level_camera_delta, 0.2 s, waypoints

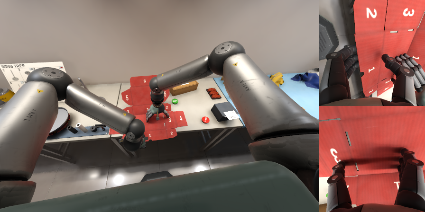R -13 645 408, -1 100 0, -99 -1 -11, 126, tips 0 -77 144, 23 74 146, 0 75 146, -23 74 146. L -115 641 259, -2 89 45, -4 -45 89, 49, tips 0 34 145, 23 -34 147, 0 -33 147, -23 -33 147. Base. Head -9 52. Camera 662, 0 79 62, 100 0 0

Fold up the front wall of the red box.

R501509499500500500493t500506502i500499500m500498501r500499501 L499475512493500500491t500491500i500501500m500501500r500504500 B500500500 E501500
